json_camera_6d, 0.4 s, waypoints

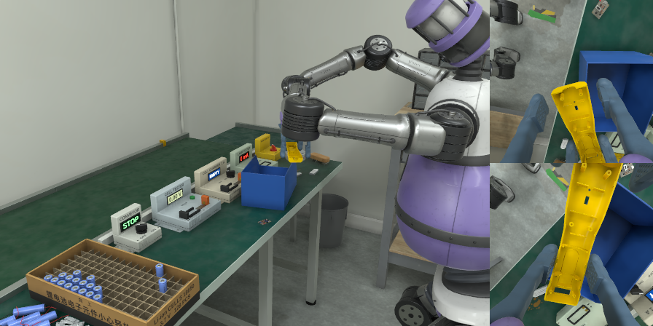R 164 -59 1519, 0 99 16, -100 0 0, 36. L 164 -33 1414, -1 93 36, -100 -1 1, 64. Camera 664, -1 -94 -35
{"right": {"position": [0.164, -0.059, 1.519], "rotation": [-0.002, 0.155, -0.988, -1.000, -0.005, 0.002], "gripper": 0.036}, "left": {"position": [0.164, -0.033, 1.414], "rotation": [-0.015, 0.359, -0.933, -1.000, -0.012, 0.011], "gripper": 0.064}}

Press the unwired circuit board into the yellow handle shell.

{"right": {"position": [0.164, -0.060, 1.519], "rotation": [-0.006, 0.153, -0.988, -1.000, 0.007, 0.007], "gripper": 0.026}, "left": {"position": [0.128, -0.004, 1.370], "rotation": [-0.259, 0.343, -0.903, -0.966, -0.090, 0.243], "gripper": 0.033}}
